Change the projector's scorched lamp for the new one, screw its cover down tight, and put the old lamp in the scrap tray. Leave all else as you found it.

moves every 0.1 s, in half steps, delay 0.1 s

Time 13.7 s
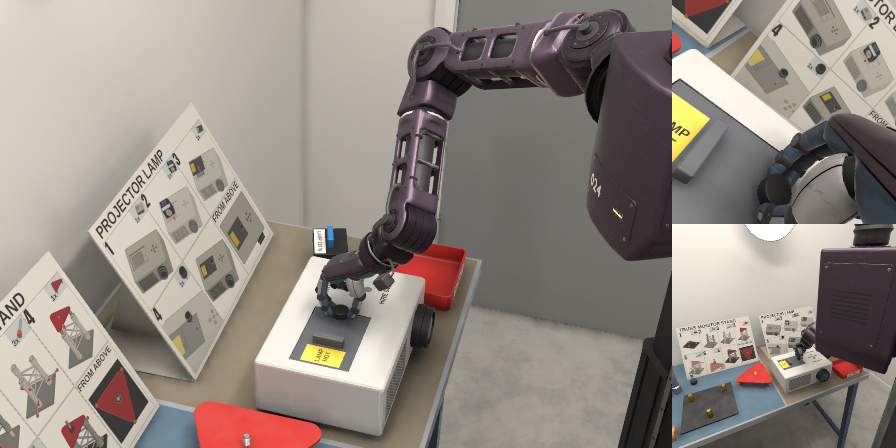C535 R504754554501600500408500540018t513523604i520554605m505554605r491533554l482533549e542669596

R502498499500484500500t502527489r500500498l501500498
R500498500500472500500t502524491i498485495m500487495r500500498
R500498500500456500500t501522492i499487496m499489496r500500498l500500498
R500498500500436500500t501518494i499489497m499491497r500500498l500500498
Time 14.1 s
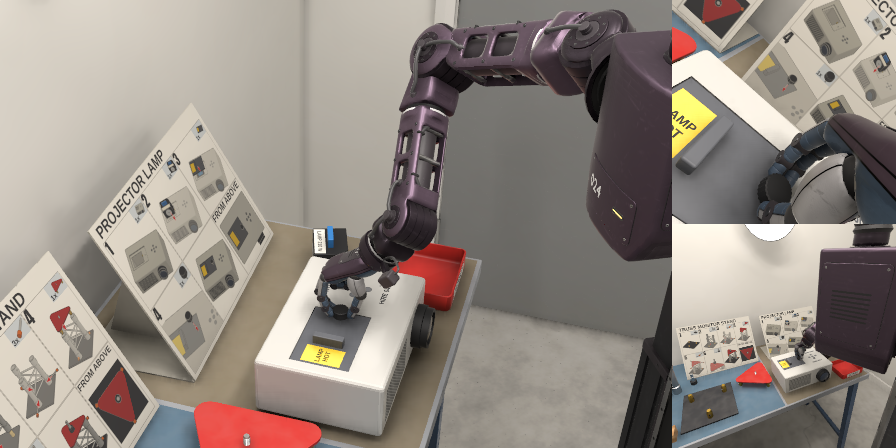C535 R504754554501600500404501529018t513524604i520554605m505554605r492533552l483533547e543668598

R499500498500412500500t500515495i498491497m500493497r500500498e518462527
R499500498500394500500t500512497i498493498m500494498r500500498l500501498
R499500498500386500500t500509498i499494499m501496499r500501498
R501500497500384500500t500511497
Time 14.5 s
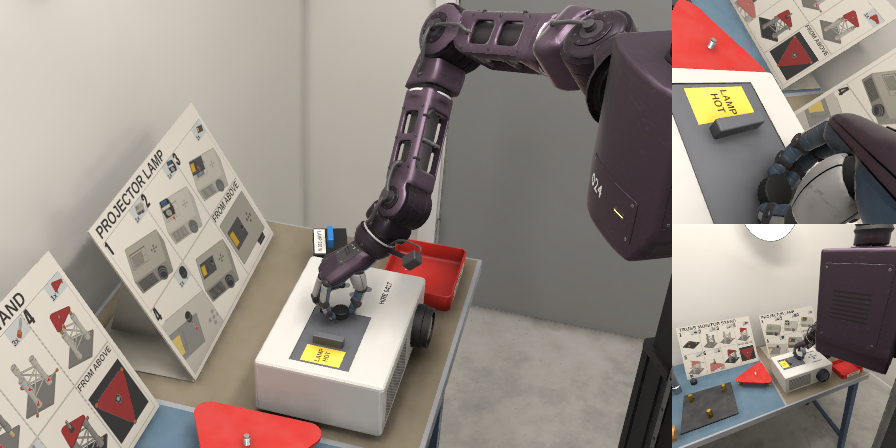C535 R504754554500600501405501469019t513523604i520554605m505554605r492533550l482533544e546661603

R501498497498382501500t500513496i499493498m500495498r500501499l500501499
R499500498499384498500r500501499e451484471
R499500498499384498500t500512497i499494498
R502500499502386499500t500513496r500501499
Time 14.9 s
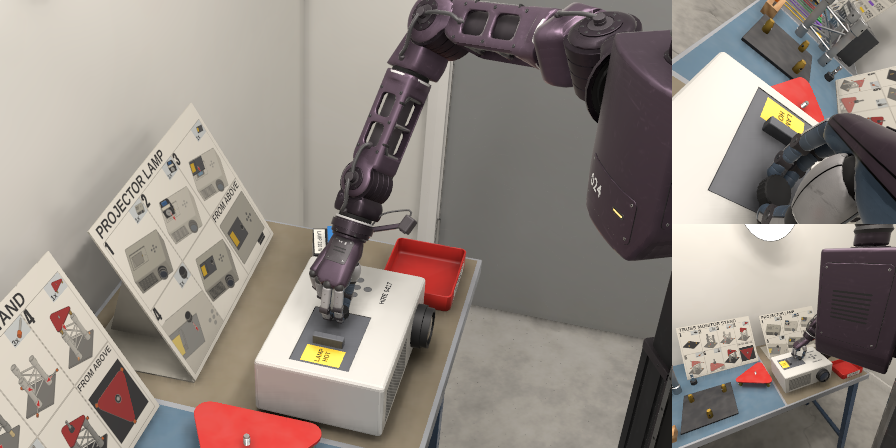C535 R504754554499600500462499408019t513522604i520553605m505554605r492534548l482535543e540656600

R501500497502384499500t501516495i498492497m500493497
R501498497502384499500t501517495i498491497m500492497r500501499e450526443
R501498497502384499500t501518495i498490497
R501500497500384500500t501520494i498489497m500491497
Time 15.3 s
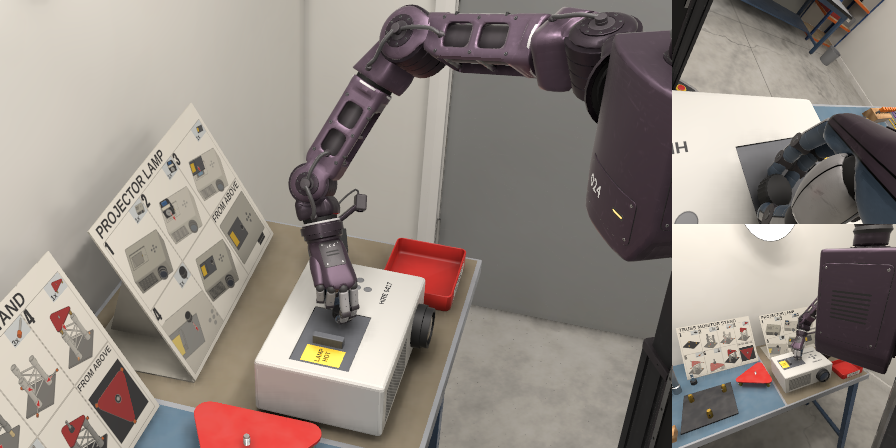C535 R504754554500600500553500416018t512523604i520554605m505554605r492535547l482535543e527660586

R501500497500384500500
R501500497502384499500t501518494
R503500497502386499500t501517495i498490497
R503500497502386499500t501515496i499491497m500492497
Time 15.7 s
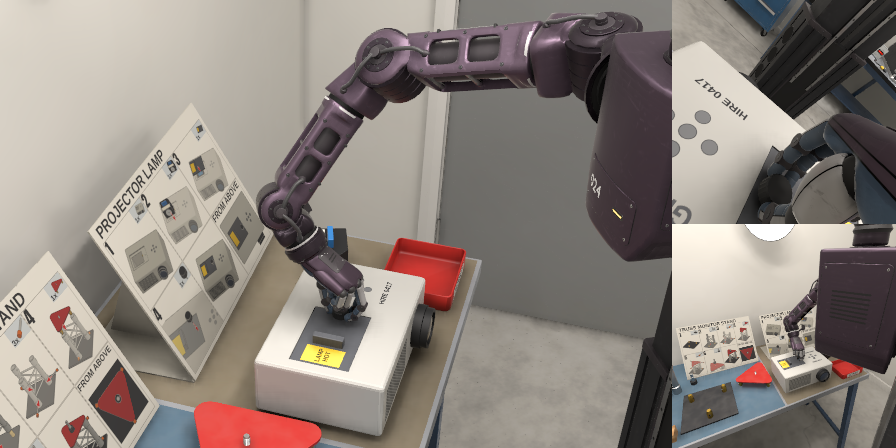C535 R504754554500600500599500486018t512523604i520554606m505554605r492536547l482535543e519661573

R503500497500386500500t501514496m500493497
R503500497500386500500t501513497i499492498m500494498e477476460
R503500497500386500500t501512497i498493498
R501500497500386500500t501511497m500495498
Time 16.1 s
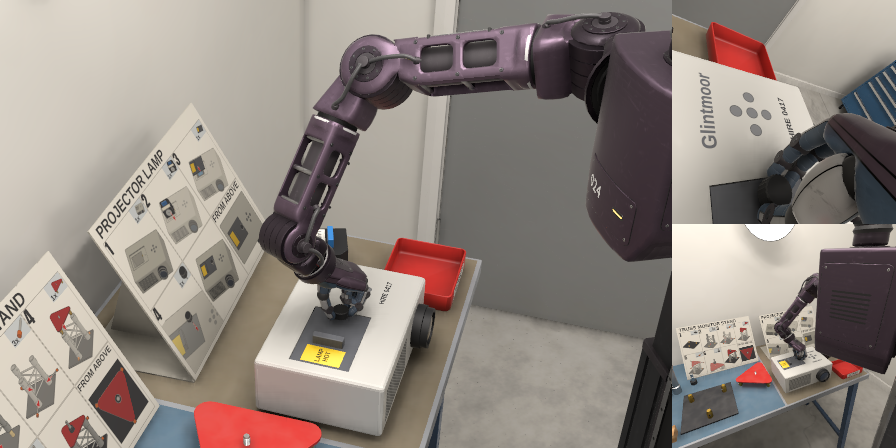C535 R504754554500600500576500565019t512523604i521554605m505554605r492536547l482535543e514657564

R502500499500384500500i499494498e495488493
R504500498500390500500t501510497
R504500498500412500500t501511497i499493498e505498517
R503500497500436500500t500514496
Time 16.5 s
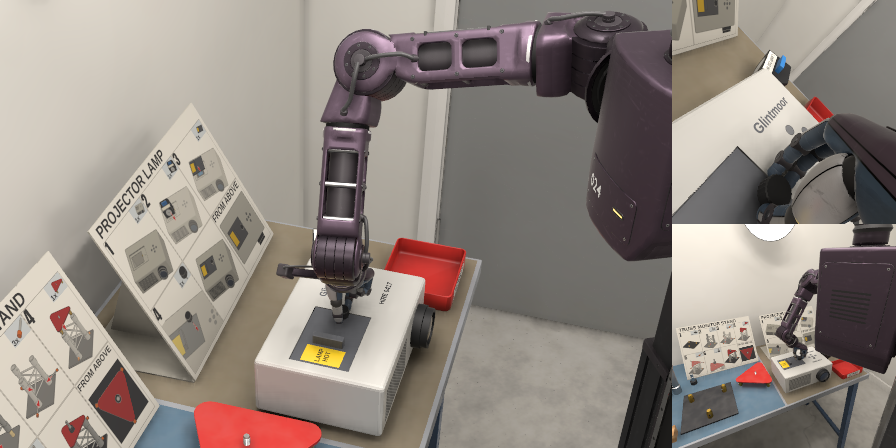C535 R504754554500600500512500599019t513522604i520554605m505554605r492536547l482535543e513654563

R501498497500466500500t500516495i498491497m500493497
Rt500517495i498490497
Rm500492497
hold
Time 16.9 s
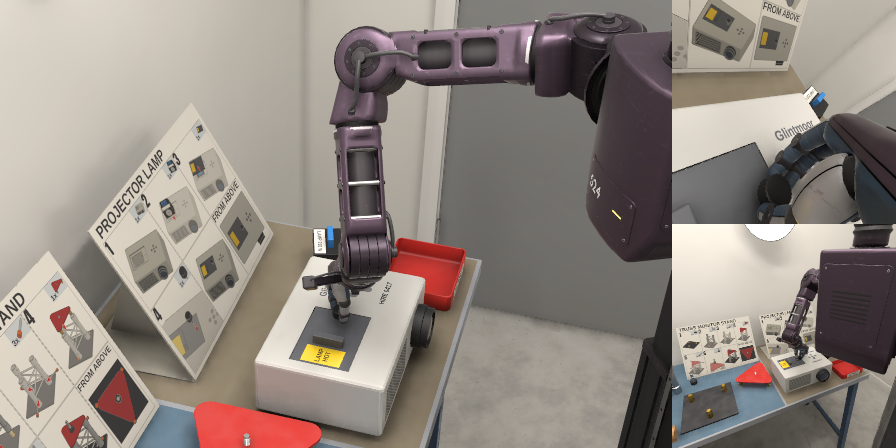C535 R504754554501600500482500598018t512523604i520554605m505554605r492536547l482535543e514654565

hold
hold
R504498498t501516495
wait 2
R504498498500504500500t500511497i499493498m500495498
R504498498500510500500t500503500i500498500m500498500
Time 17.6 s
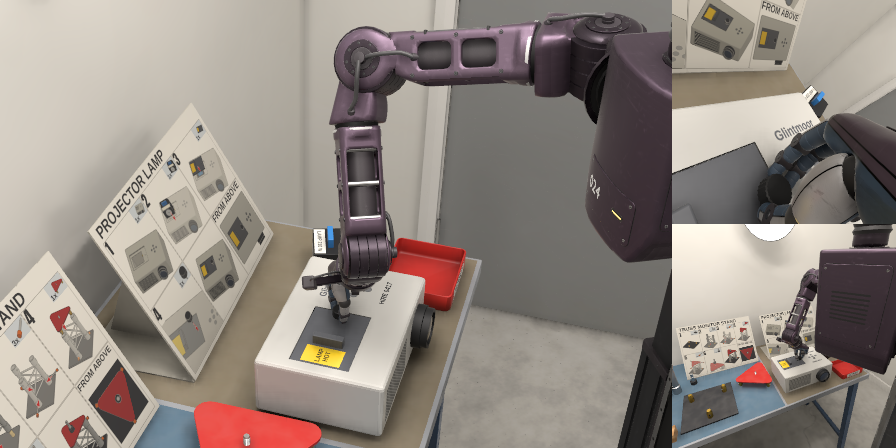C535 R504754554501600500483500598018t512523604i520554605m505554605r492536547l482535543e514654565

R504498498501528502500t500499500i500501500m500501500
R502498499501552502500t500497500i500503500m500503500
R502500499500580500500t500496500i499505500m500505500
R502500499500598500500m500504500
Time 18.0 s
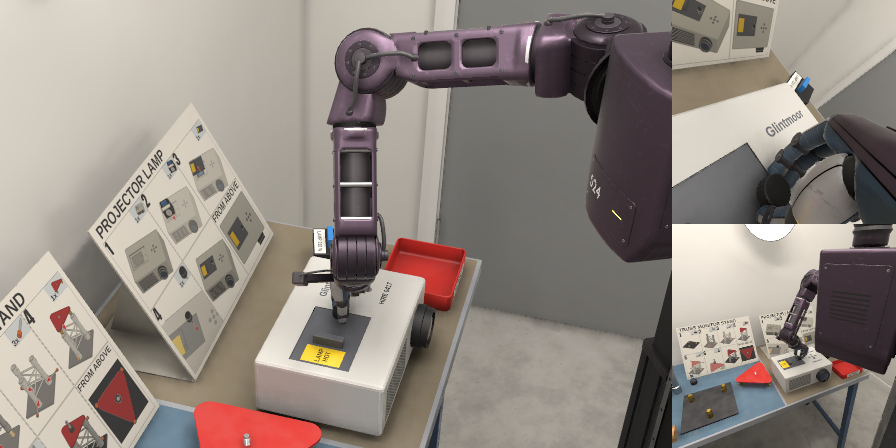C535 R504754554500600501504499600022t512521604i521556606m505556605r492536547l482535543e514656565

R502500499500610500500
R502500499500612500500i500502500m500501500r500498502l500498502
R502498499500612500500t501500500m500501500r500498505l500498505
R503498497500610500500r500499504
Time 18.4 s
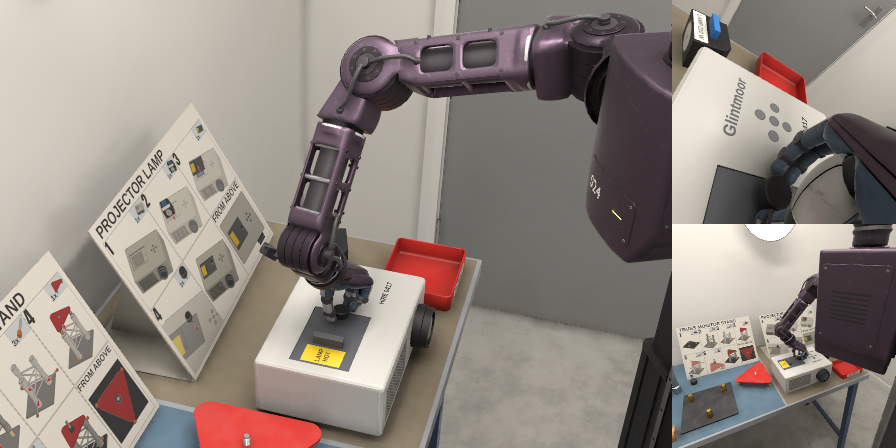C535 R504754554500600500580499560029t512518604i520560606m505560605r492534548l482534544e517662569

R503498497501608502500r500500503l501500502
R502498499501610502500r500500502l501500501
R502498499498608501500l500500501e531502548
R502500499498608501500r500500502
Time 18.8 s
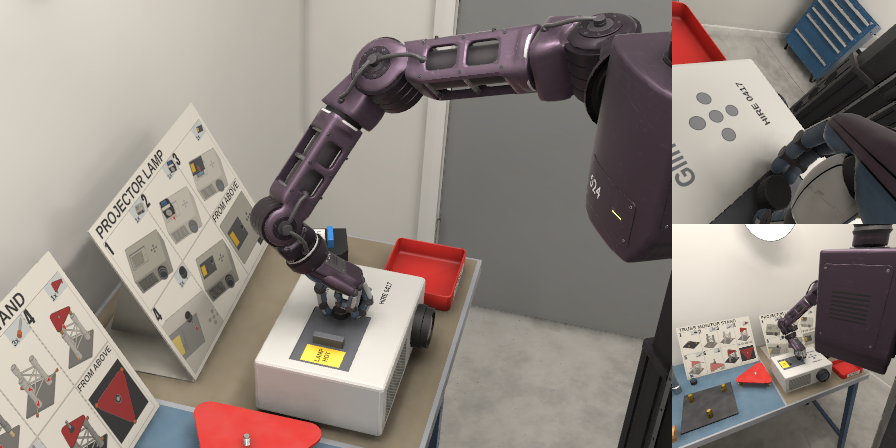C535 R504754554500600501598500482030t513518604i520561606m505560605r492534552l482533547e523664578

R502500499501610502500l500500501
R504500498501610502500r500500502l501500501
R504498498498610501500l501500501
R504498498498610501500r500500502l500500501
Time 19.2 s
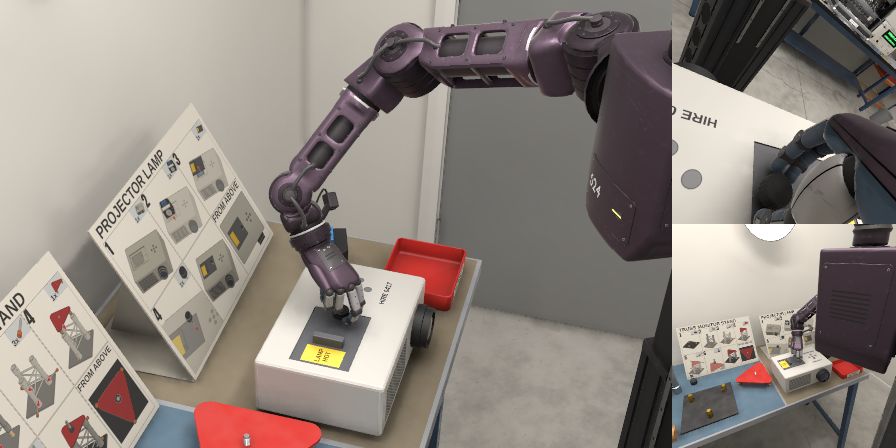C535 R504754554500600501553501416030t513518604i520561606m505560605r492534554l482533549e533663591

R505498496501610502500l500500501
R504498494501610502500
R505498496499610503500
R502498495499610503500
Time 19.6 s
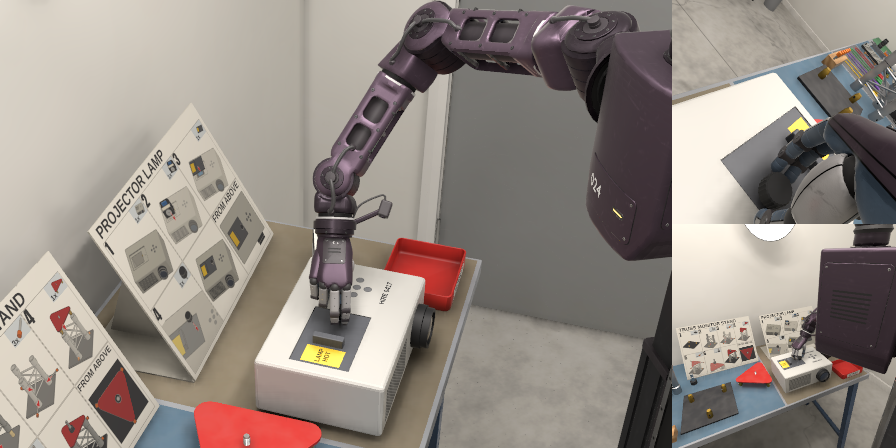C535 R504754555501600501485501401030t513518604i520561606m505560605r492534556l482533550e541660599

R501496493499610503500e498478505
R500496494499610503500e508506503
R504502500502610499500
R505500502502610499500
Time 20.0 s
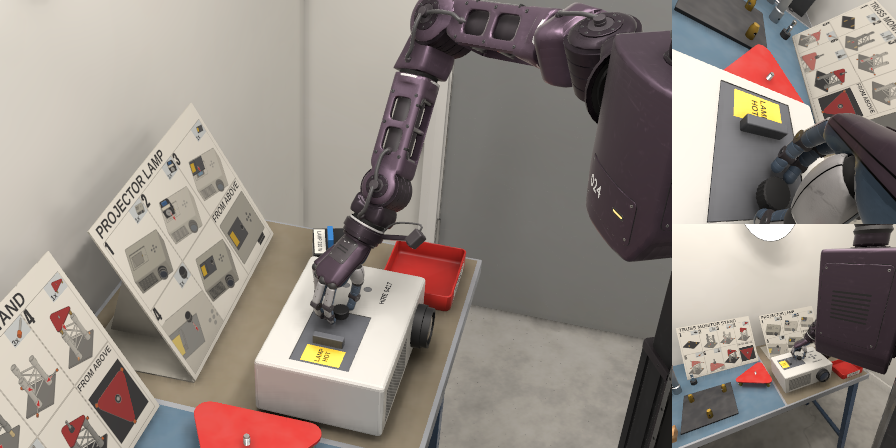C535 R504754554500600500412500453030t513518604i520561606m505560605r492534556l482533550e543658602

R502500499500610500500
R498500496501606502500
R500500496503590501500
R500500496503566501500e473524468
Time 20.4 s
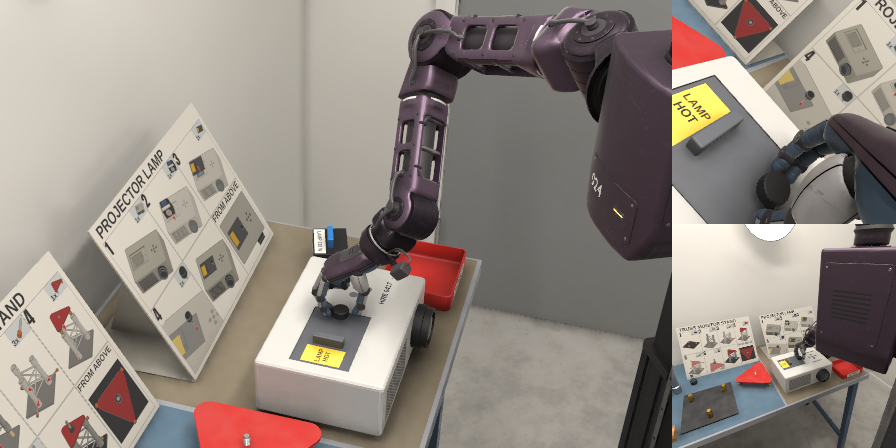C535 R505754555500600500403500522030t513518604i520561606m505560605r492534556l482533550e541664598

R498498496501536502500
hold
R502500499500502500500
R502500499
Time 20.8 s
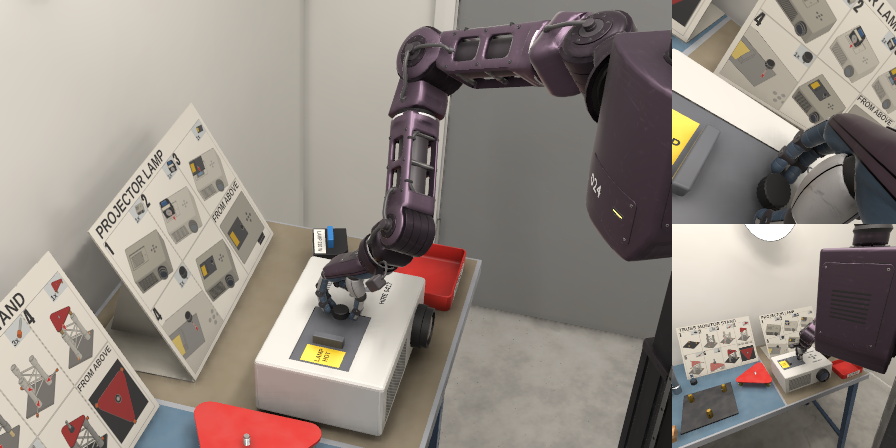C535 R505754554500600500414500552030t513518604i520561606m505560605r492534556l482533550e538668593

Rt500505500i500493500m500495500
R498500496500498500500
R499500498t500505500m500495500
R501500497500494500500i500496499m500499500
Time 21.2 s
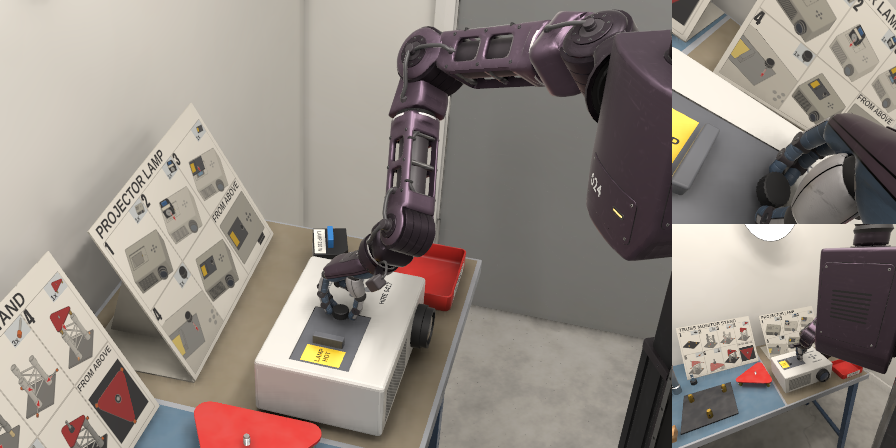C535 R505754554500600500414500551022t513522605i520557606m505556605r492534556l482533550e538668593

R501500497500484500500t501513496i499492497m500495497r500500498l500500499
R502500499500464500500t502522492i498487495m500491495l500500498
R502498499500442500500t502522492m500491496r500500497l501500498
R499498498500418500500t502522492i498487496m500491497l501500498e522466532
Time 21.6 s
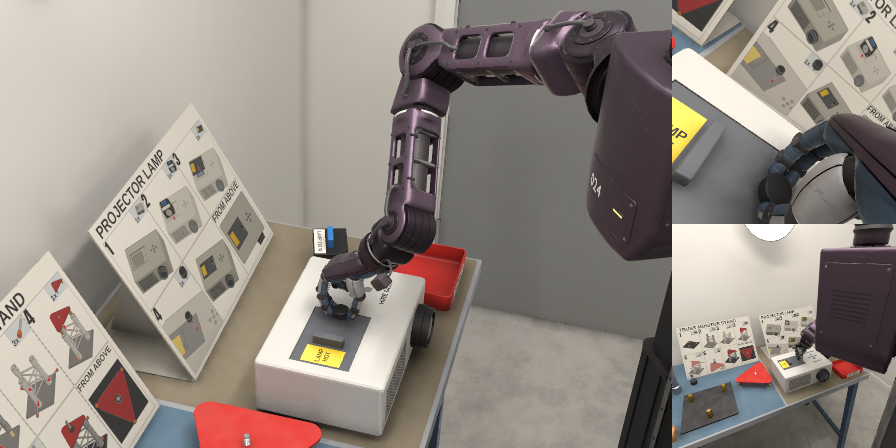C535 R505754554500600500408500539018t513524604i520555605m505554604r492534554l482533549e539666595

R499498498500398500500t502525490i498485495m500490496r500500498l501500498
R499498498500390500500t502524490i498486495r500500498l500500498
R499498498500390500500t502522491i498487496m500491496r500500498l500500498e511468517
R499498498500390500500t502520493i498488497m500492497r500500498l500500498
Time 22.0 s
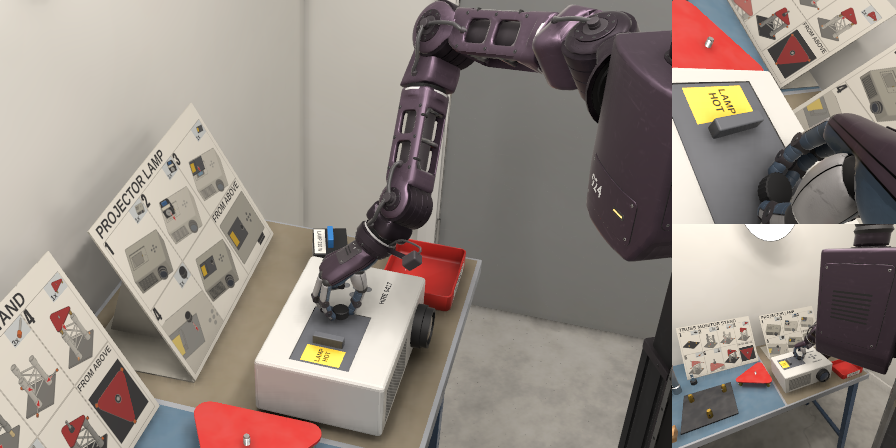C535 R504754554500600500404501471017t513524604i520555605m505554604r492534552l483533547e544659602

R500498496500390500500t501518493i498489496m500493497r500500498
R500498496500390500500t501517494i498489496r499500498l500501498
R501498497499390498500t501516495i499491497m500495498r499501498
R501498497499390498500e465520467
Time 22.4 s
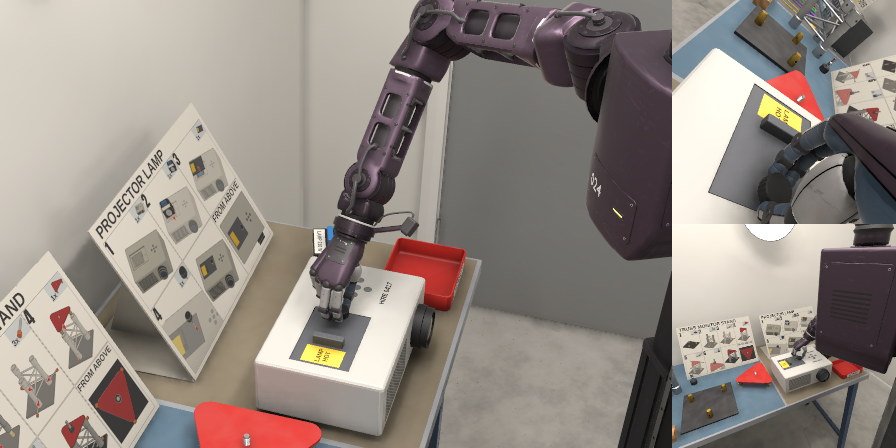C535 R504754554499600501466500406018t513524604i520555605m505554604r492534549l482533544e539657599

R501498497499392498500t501519494i498489497m500493498r500501499l500501499
R503498497499390498500r500501499
R503498497502390499500m500492497
R503498497502390499500t501518494r500501499l500501500
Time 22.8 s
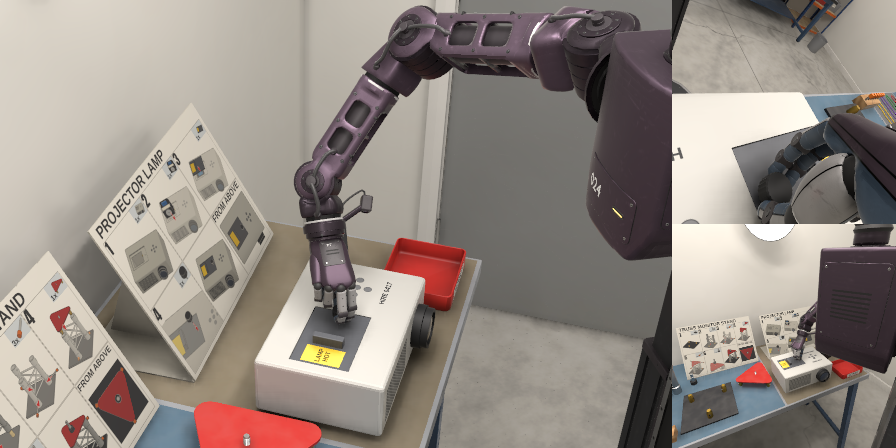C535 R504754554500600500544500410018t513524604i520555605m505554605r492535548l482534543e530661589

R503498497502390499500
R503498497500392500500t501516495i499490497m500494498r500501499
R504498498500390500500
R504498498502390499500e463492444
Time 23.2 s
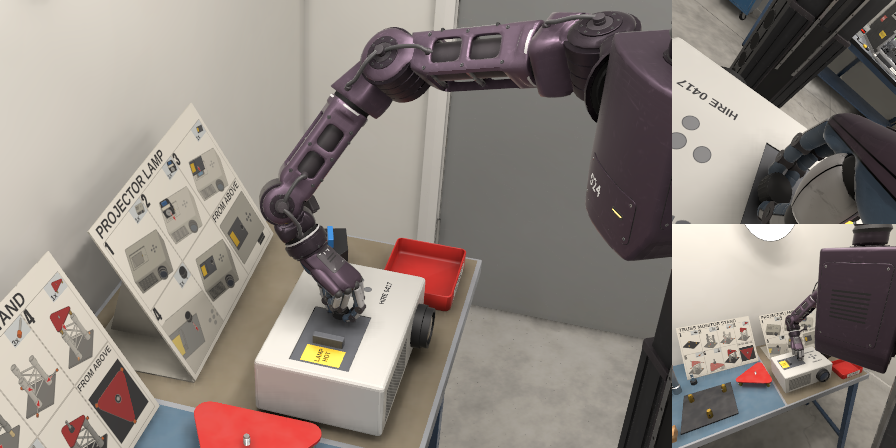C535 R504754554500600500592500462018t513524604i520555605m505554605r492536547l482535543e523663578

R504498498502390499500t500510497i499493498m500497498
R504498498500392500500i499494498
R504498498500392500500t501512497i498493498m500496499
R504498498500392500500t502516495i498491497m500494498
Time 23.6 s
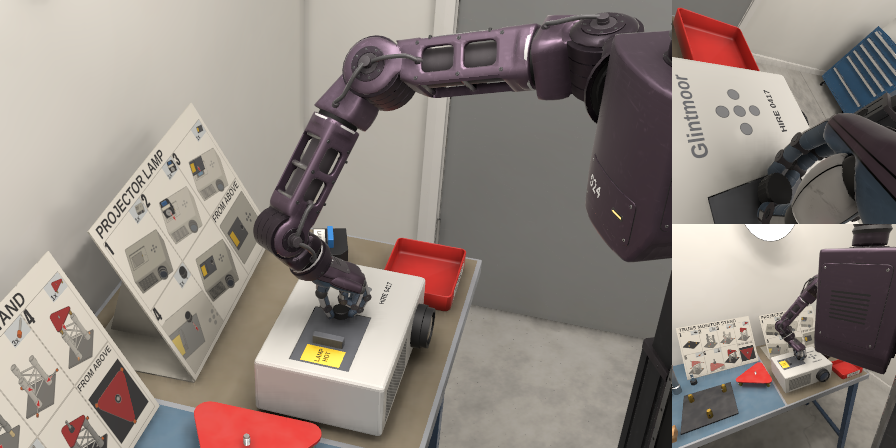C535 R504754554500600500591500541019t513523604i521555605m505555604r492536547l482535543e516660568

R504498498500390500500t502521492i498488496m500492497e482472473
R502498499500390500500
R503498501500394500500t502522492i498487496m500491497e498490501
R502498499501414502500
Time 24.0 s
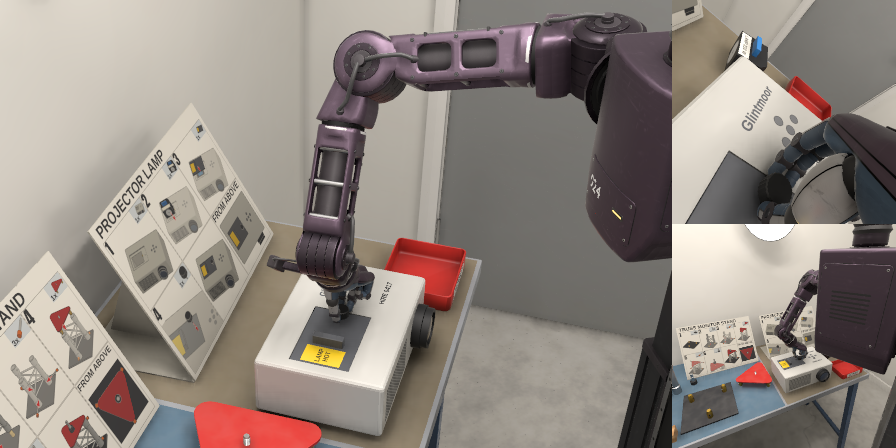C535 R504754554501600500532500595018t513524604i520555605m505554604r492536547l482535543e513655563

R502498499501436502500
R502498499500464500500t501521493i498488497
Rt501519494i499489497m500493498
Rt500515496i499491498m500495499
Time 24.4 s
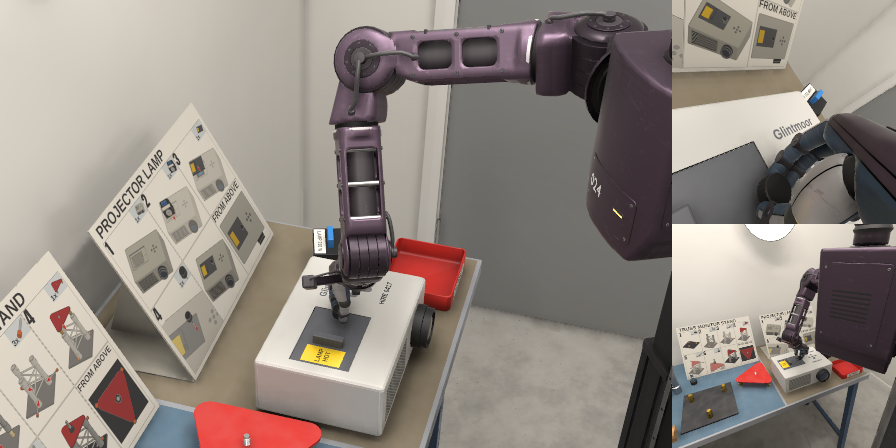C535 R505754554501600500482500598018t513523604i520554606m505554605r492536547l482535543e513654564

Rt500510497i499493498m500497499
Rt500507498i499496499m500498499
R501500497500504500500t500503499i500498499m500499499
R501500497500510500500t500499500i500501500m500501500
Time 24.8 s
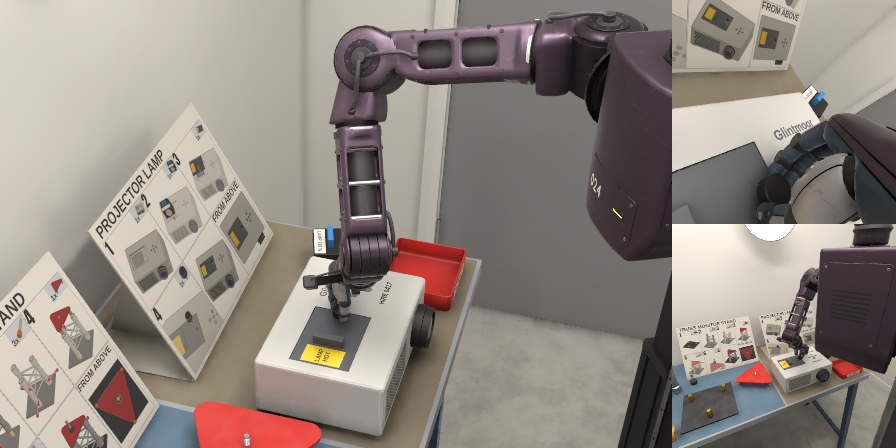C535 R505754554501600500483500598019t513522604i521555606m505554605r492536547l482535543e513654564

R501498497501528502500t500497500i500503500m500503500
R499498498501552502500t500496500i500505500m500505500
R500500500500580500500t500495500i499506500m500505500r500499503l500498502
R502500499500600500500t500498500i499504499l500499502
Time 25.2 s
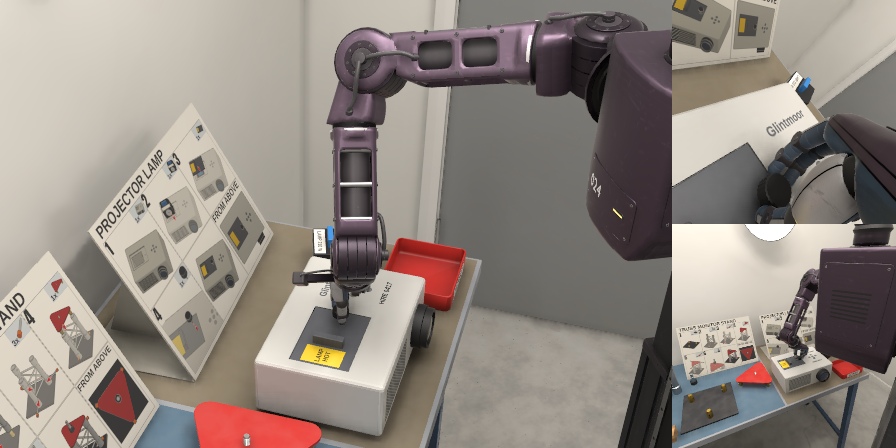C535 R504754554500600500504500600025t513520604i521558606m505557605r492536547l482535543e514655564

R502500499500610500500i499501499r500498506l500498505
R502498499500612500500r500499503l500499503
R504498498500610500500l500500501
R504498498500610500500r500500502l501500501
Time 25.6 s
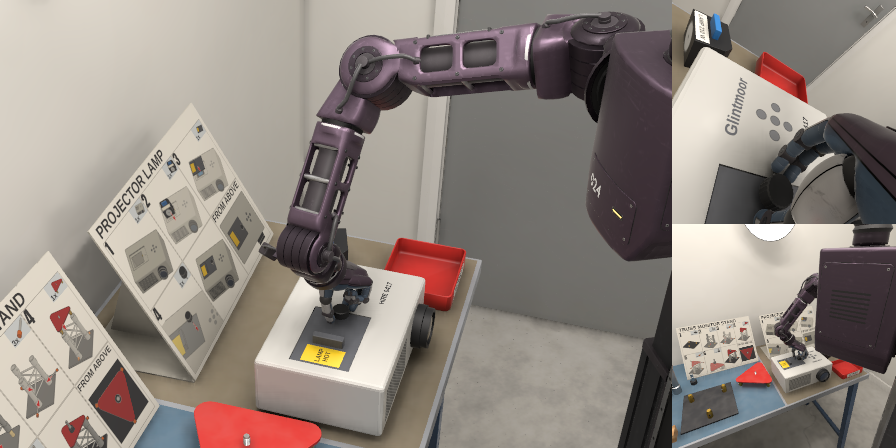C535 R504754554500600500573500568030t513518604i520561605m505561605r492534552l481533547e516660567

R502498499500610500500
R502500499500608500500
R503500497501610502500r500500502l500500501
R504498498499610503500l500500501e536496559
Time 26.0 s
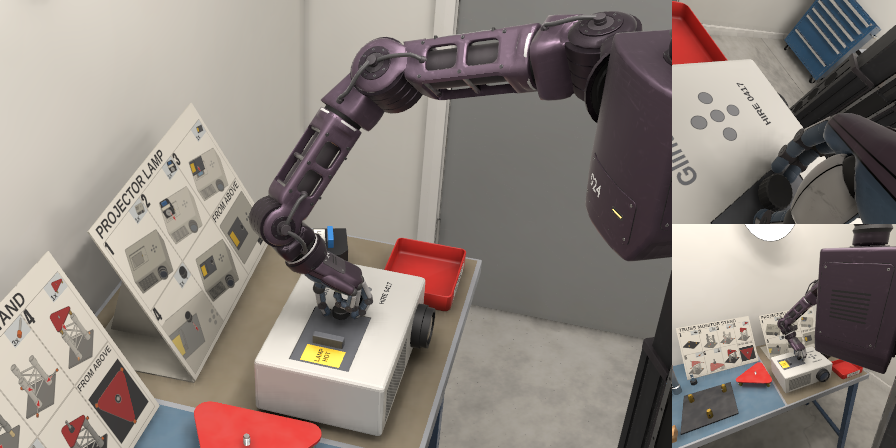C535 R504754554501600501600499492030t513518604i520561605m505561605r492534554l482533548e521664574

R504498498498610501500l500500502
R504498498500608500500
R504498498500608500500
R503498497499610503500
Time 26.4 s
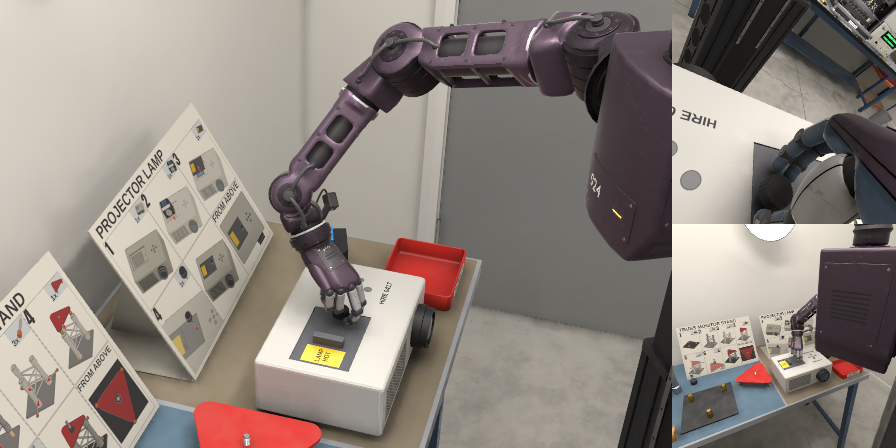C535 R504754554501600501562500422030t513518604i520561605m505561605r492534555l482533550e529663587

R503500497499610503500
R503500497501608502500
R503498497501610502500
R504498494499610503500
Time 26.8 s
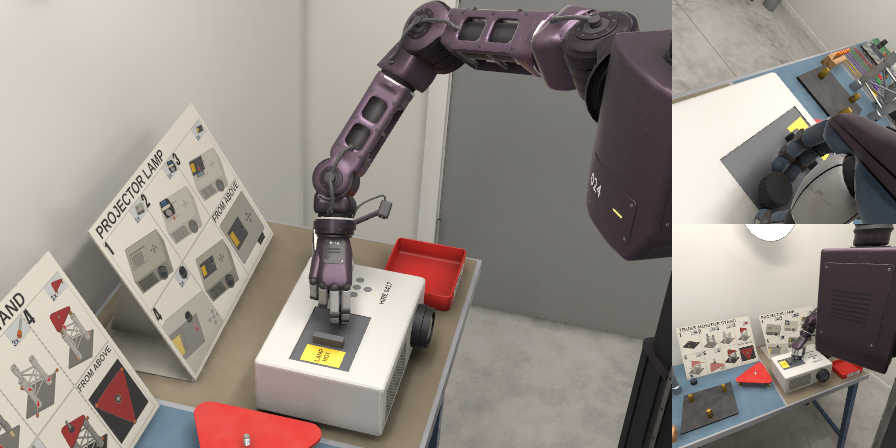C535 R504754555501600501485501401030t513518604i520561605m505561605r492534555l482533550e540659599

R501496493499610503500e503482507
R500496496498610501500
R503500501502610499500e511526500
R503500501502610499500
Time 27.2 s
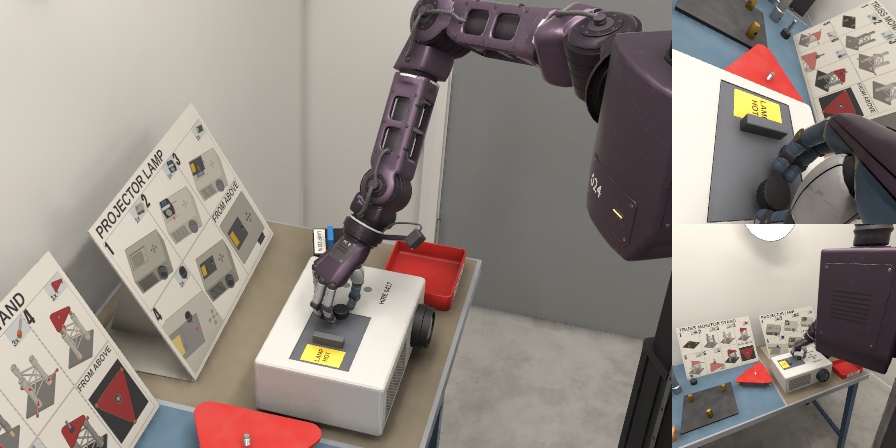C535 R504754554500600499411500454030t513518604i520561605m505561605r492534555l482533550e543658602

R502500499503610501500
R501500497501606502500e472540464
R500500496501588502500
R498500496503566501500e471522467
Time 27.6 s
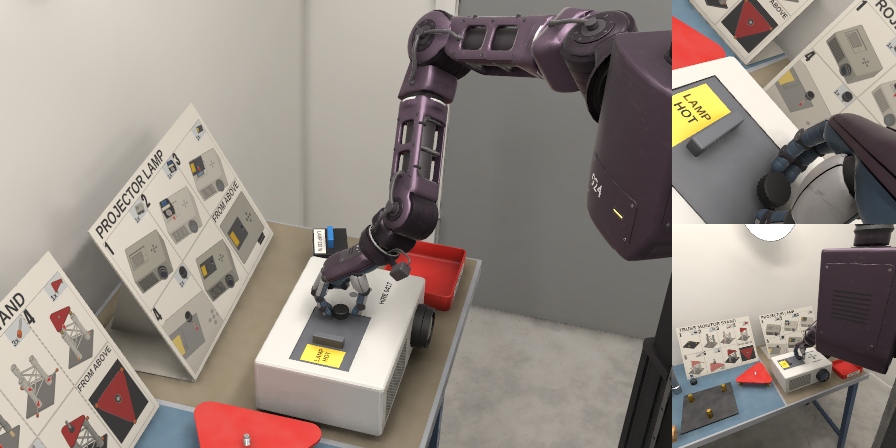C535 R505754555501600499405501530030t513518604i520561605m505561605r492534555l482533550e539666596

R498500496503536501500
R498498496
R501498497500502500500
hold
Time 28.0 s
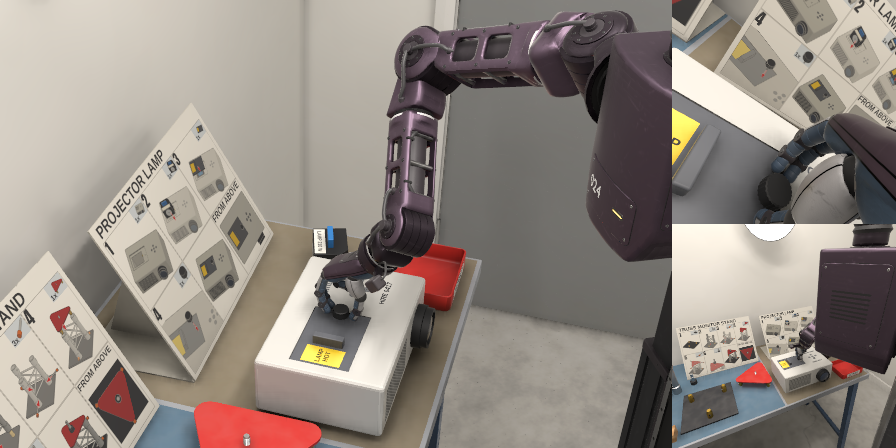C535 R505754554500600501414500551030t513518604i520561605m505561605r492534555l482533550e537667593

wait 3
R499500498
hold
R499500498
hold
hold
